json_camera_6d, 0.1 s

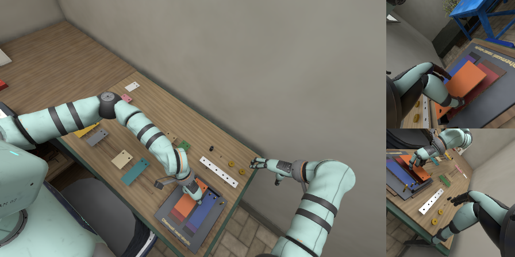R 249 160 611, -11 51 85, -78 -57 24, 81, tips 13 -10 103, 18 89 104, 3 90 105. L -6 253 649, -11 52 85, -79 -56 25, 34, tips 13 -7 105, 13 -70 105, 5 -38 53. Base. Camera 1599, 11 -51 -85
{"right": {"position": [0.249, 0.160, 0.611], "rotation": [-0.609, 0.643, -0.464, -0.785, -0.572, 0.237], "gripper": 0.081, "thumb": [0.013, -0.010, 0.103], "index": [0.018, 0.089, 0.104], "middle": [0.003, 0.090, 0.105]}, "left": {"position": [-0.006, 0.253, 0.649], "rotation": [-0.607, 0.642, -0.469, -0.788, -0.565, 0.247], "gripper": 0.034, "thumb": [0.013, -0.007, 0.105], "index": [0.013, -0.070, 0.105], "middle": [0.005, -0.038, 0.053]}, "base": [0.000, 0.000, 0.000]}

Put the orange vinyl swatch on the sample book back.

{"right": {"position": [0.249, 0.160, 0.611], "rotation": [-0.609, 0.643, -0.464, -0.785, -0.572, 0.238], "gripper": 0.081, "thumb": [0.013, -0.010, 0.103], "index": [0.018, 0.089, 0.104], "middle": [0.003, 0.090, 0.105]}, "left": {"position": [-0.007, 0.254, 0.651], "rotation": [-0.607, 0.644, -0.465, -0.786, -0.571, 0.237], "gripper": 0.019, "thumb": [0.014, -0.023, 0.103], "index": [0.013, -0.055, 0.104], "middle": [0.005, -0.037, 0.054]}, "base": [0.000, 0.000, 0.000]}
